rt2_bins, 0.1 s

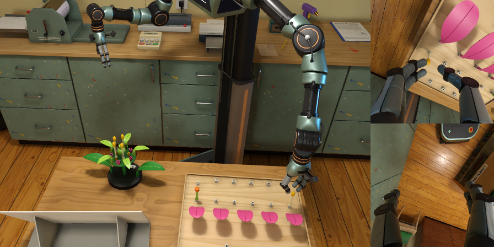R 480 -329 244, 0 0 -100, 0 100 0, 126, tips 0 -75 146, 12 74 147, -12 74 147. L 89 706 124, -1 -1 -100, 100 -1 -1, 21, tips 0 19 145, 12 -18 147, -12 -19 147. Base. Camera 822 1311 1111, -35 -70 -62, -90 44 0

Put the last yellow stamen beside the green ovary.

0 128 128 128 128 128 128 0 128 128 128 128 128 128 128 128 128 127 128 128 128 127 129 212 128 128 128 128 128 128 128 128 128 128 128 128
